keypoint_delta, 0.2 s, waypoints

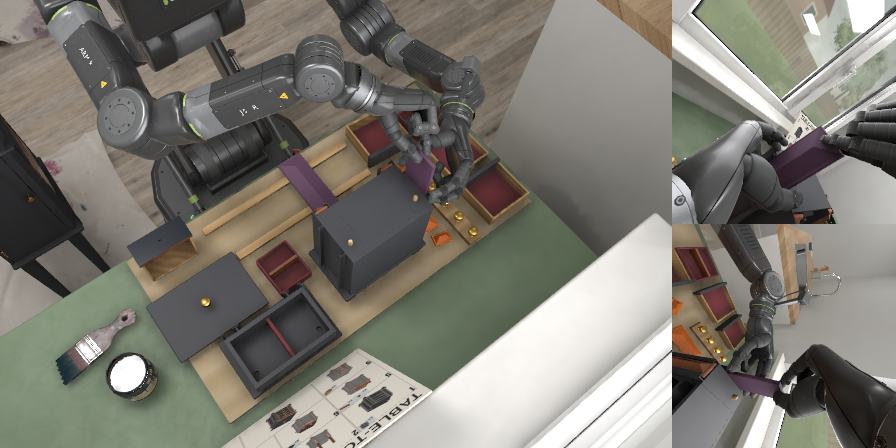R 143 803 508, 42 71 -57, 80 0 60, 0, tips 15 37 124, 16 55 126, 6 45 62, -10 43 56, -22 42 51. L 152 882 506, -80 1 -60, -60 -1 80, 66, tips 15 -6 124, 24 -87 125, 6 -87 125, -10 -40 64, -22 -39 57. Base. Camera 1887, 1 90 43, 100 -1 0

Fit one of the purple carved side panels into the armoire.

R499503500501500500501500500t500509497i502491497m500500500r500500500l501500500 L522497517504500496498499504t500499500i500500500m500500500r500500502l501500501 B500500500
